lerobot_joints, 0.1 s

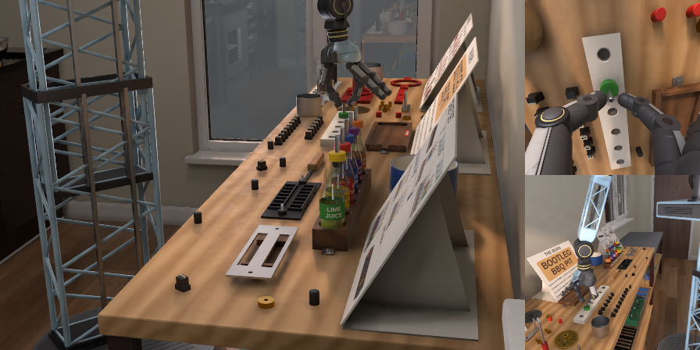R joints -88 68 -7 92 6 16 47, 164 687 75, 8 5 -99, 83 55 10, 14, tips 0 -20 176, 30 124 157, 0 18 178, -30 125 157. Torso joints 862. Base. Camera 1930 -724 546, -81 51 -30, 54 84 -3
{"j1.pos": -88.2, "j2.pos": 68.2, "j3.pos": -6.7, "j4.pos": 92.3, "j5.pos": 6.0, "j6.pos": 16.2, "j7.pos": 46.6, "grip.pos": 9, "thumb_x.pos": 0.0, "thumb_y.pos": -19.9, "thumb_z.pos": 175.8, "index_x.pos": 30.3, "index_y.pos": 124.4, "index_z.pos": 157.0, "middle_x.pos": 0.0, "middle_y.pos": 17.7, "middle_z.pos": 177.9, "ring_x.pos": -30.3, "ring_y.pos": 124.7, "ring_z.pos": 157.0, "t1.pos": 861.8, "forward.pos": 0.0, "left.pos": 0.0, "turn_left.pos": 0.0}

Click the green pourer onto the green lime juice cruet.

{"j1.pos": -88.1, "j2.pos": 69.7, "j3.pos": -6.6, "j4.pos": 91.4, "j5.pos": 6.1, "j6.pos": 15.5, "j7.pos": 46.6, "grip.pos": 4, "thumb_x.pos": 0.0, "thumb_y.pos": -14.9, "thumb_z.pos": 175.8, "index_x.pos": 30.3, "index_y.pos": 124.4, "index_z.pos": 157.1, "middle_x.pos": 0.0, "middle_y.pos": 12.8, "middle_z.pos": 177.9, "ring_x.pos": -30.3, "ring_y.pos": 124.4, "ring_z.pos": 157.3, "t1.pos": 861.9, "forward.pos": 0.0, "left.pos": 0.0, "turn_left.pos": 0.0}
